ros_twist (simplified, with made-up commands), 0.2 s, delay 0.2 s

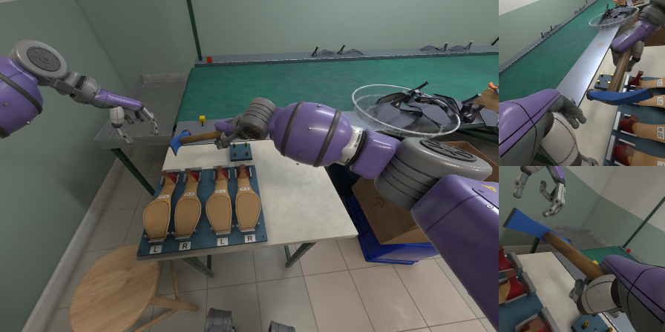R 569 164 125, 6 17 -98, 70 70 17, 0, tips 35 65 102, 20 42 64, 5 40 64, -10 38 58. L 518 399 187, -22 -13 -97, -87 47 13, 56, tips 15 -11 124, 23 -83 125, 6 -82 125, -10 -40 66. Base. Head 10 50. Camera 188 13 510, 63 11 -77, 17 -98 0

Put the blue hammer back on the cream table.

right_twist: {linear: {x: 0.098, y: -0.015, z: -0.028}, angular: {x: -0.10, y: -0.60, z: -0.03}}
right_gripper: {position: 0.000}
right_thumb: {thumb_x: 0.000, thumb_y: 0.000, thumb_z: 0.000}
right_index: {index_x: 0.000, index_y: 0.000, index_z: 0.000}
right_middle: {middle_x: 0.000, middle_y: 0.000, middle_z: 0.000}
right_ring: {ring_x: 0.000, ring_y: 0.000, ring_z: 0.000}
left_twist: {linear: {x: 0.074, y: -0.147, z: 0.008}, angular: {x: -0.05, y: -0.12, z: 0.71}}
left_gripper: {position: 0.056}
left_thumb: {thumb_x: 0.000, thumb_y: 0.000, thumb_z: 0.000}
left_index: {index_x: 0.000, index_y: 0.000, index_z: 0.000}
left_middle: {middle_x: 0.000, middle_y: 0.000, middle_z: 0.000}
left_ring: {ring_x: 0.000, ring_y: 0.000, ring_z: 0.000}
cmd_vel: {linear: {x: 0.000, y: 0.000}, angular: {z: 0.00}}
head: {pan: 0.00, tilt: 0.00}
